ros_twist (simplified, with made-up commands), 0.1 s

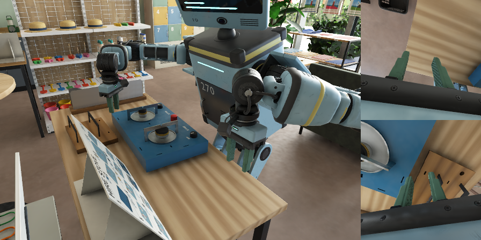R 479 -233 152, 0 1 -100, 78 63 0, 30. L 340 403 216, 0 1 -100, 6 -100 -1, 46. Base. Camera 745 779 614, -46 -76 -46, -86 52 0

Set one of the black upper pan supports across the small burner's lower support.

right_twist: {linear: {x: 0.093, y: -0.152, z: 0.001}, angular: {x: 0.02, y: 0.02, z: -0.70}}
right_gripper: {position: 0.030}
left_twist: {linear: {x: 0.000, y: 0.000, z: 0.000}, angular: {x: 0.00, y: 0.00, z: 0.00}}
left_gripper: {position: 0.046}
cmd_vel: {linear: {x: 0.000, y: 0.000}, angular: {z: 0.00}}
